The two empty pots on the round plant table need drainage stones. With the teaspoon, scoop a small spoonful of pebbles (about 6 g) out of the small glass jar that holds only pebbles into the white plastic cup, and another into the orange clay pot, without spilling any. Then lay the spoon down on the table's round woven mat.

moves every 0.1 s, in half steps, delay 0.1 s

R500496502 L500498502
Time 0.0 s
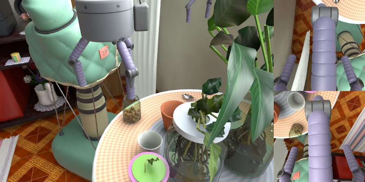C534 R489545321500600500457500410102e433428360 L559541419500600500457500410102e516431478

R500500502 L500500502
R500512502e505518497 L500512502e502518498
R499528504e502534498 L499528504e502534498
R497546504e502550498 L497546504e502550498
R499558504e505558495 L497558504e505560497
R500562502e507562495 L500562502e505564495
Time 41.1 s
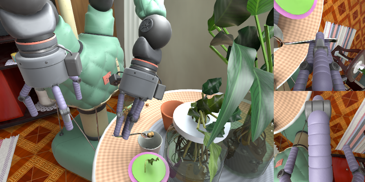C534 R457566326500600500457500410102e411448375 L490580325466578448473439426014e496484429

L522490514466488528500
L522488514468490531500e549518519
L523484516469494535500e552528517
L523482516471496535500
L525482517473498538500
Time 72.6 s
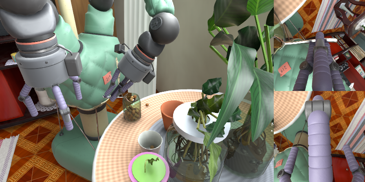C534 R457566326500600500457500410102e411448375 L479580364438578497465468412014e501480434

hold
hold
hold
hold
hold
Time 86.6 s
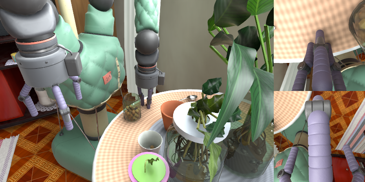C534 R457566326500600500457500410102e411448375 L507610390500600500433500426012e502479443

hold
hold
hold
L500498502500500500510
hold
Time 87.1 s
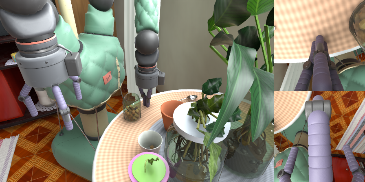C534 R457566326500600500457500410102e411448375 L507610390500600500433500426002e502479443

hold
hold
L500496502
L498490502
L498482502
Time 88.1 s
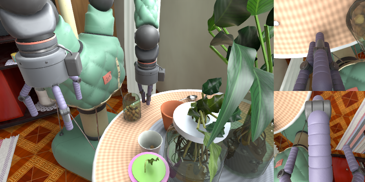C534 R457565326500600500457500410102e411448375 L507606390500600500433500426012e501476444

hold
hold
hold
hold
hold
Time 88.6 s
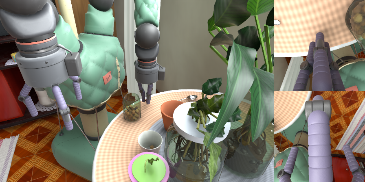C534 R457566326500600500457500410102e411448375 L507605390500600500433500426012e501475445

hold
hold
L498482500
L498466500
L496444497
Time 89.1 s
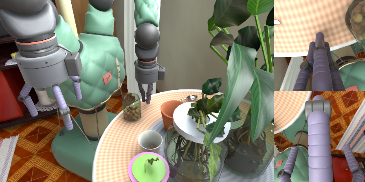C534 R457566326500600500457500410102e411448375 L507605390500600500433500426012e501475445

L497428495
L493420493
L490420488
L478428476
L468440464
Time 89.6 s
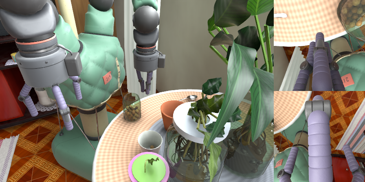C534 R457565326500600500457500410102e411448375 L506591389500600500433500426012e497467449

L456462453
L451478446
L448492448
L454498451
L464506463
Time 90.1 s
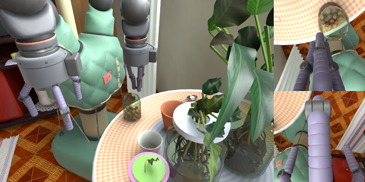C534 R457566325500600500457500410102e411448375 L498583379500600500433500426012e490465445

L474510473
L486512487
L493512495
hold
hold
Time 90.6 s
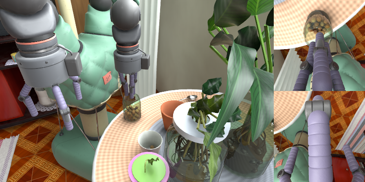C534 R457566326500600500457500410102e411448375 L493586373500600500433500426012e487468440

hold
hold
L501500506
L503500509500500500522
L503500509
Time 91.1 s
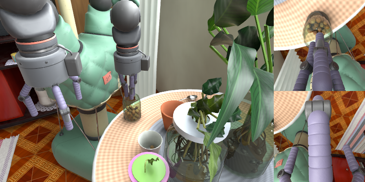C534 R457565326500600500457500410102e411448375 L493587373500600500433500426012e487469440

hold
hold
hold
hold
L499496504
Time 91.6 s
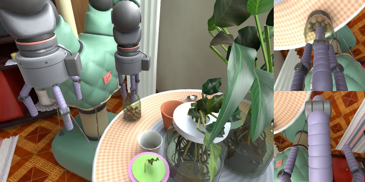C534 R457566326500600500457500410102e411448375 L493587374500600500433500426034e488469440

L499488504
L499474504500500500509
L500448510
L500426520500500500517
L502406535
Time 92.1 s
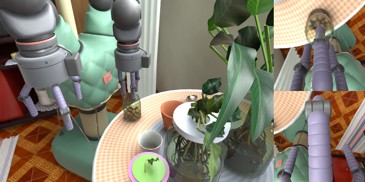C534 R457566325500600500457500410102e411448375 L493584375500600500433500426035e487467442

L501398549500500500513
L503400560
L502412565500500500504
L503432562
L501450551
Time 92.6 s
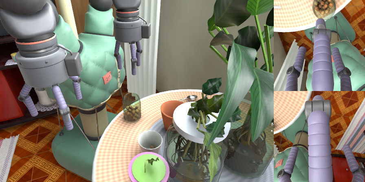C534 R457565326500600500457500410102e411448375 L494563385500600499433500426061e485453460

L500470533
hold
hold
hold
hold
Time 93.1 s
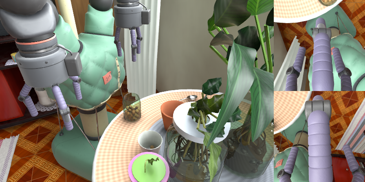C534 R457566325500600500457500410102e411448375 L494558390500600500433500426061e484451464

hold
hold
hold
hold
hold
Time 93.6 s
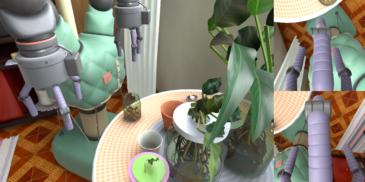C534 R457566326500600500457500410102e411448375 L494558390500600500433500426061e484451464

hold
hold
hold
hold
hold
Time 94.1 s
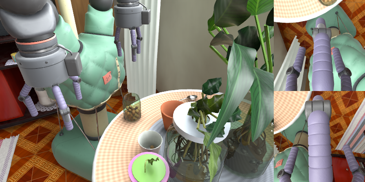C534 R457565326500600500457500410102e411448375 L494558390500600500433500426061e484451464

hold
hold
hold
hold
hold
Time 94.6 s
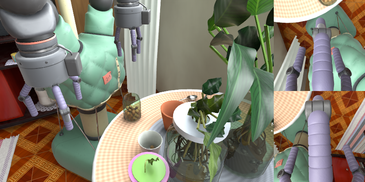C534 R457566326500600500457500410102e411448375 L494558390500600500433500426061e484451464

done
